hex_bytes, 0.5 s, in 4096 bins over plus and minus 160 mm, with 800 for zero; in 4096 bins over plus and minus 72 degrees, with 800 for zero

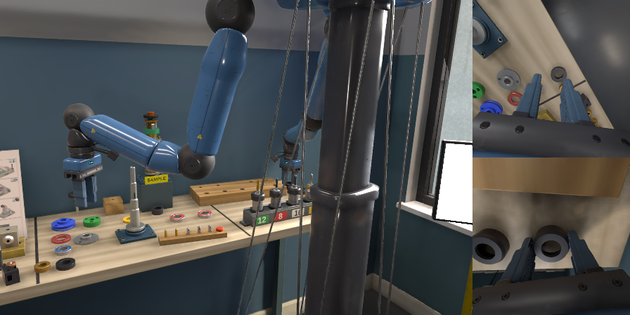R 259 530 1677, 0 100 -1, -60 1 80, 49. L -400 359 956, 0 100 0, -27 0 -96, 30. Base. Camera 548, 0 24 97, 100 -2 0

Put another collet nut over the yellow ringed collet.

83C7A85107FB7FB6A294A800800800800800800AD5800800800
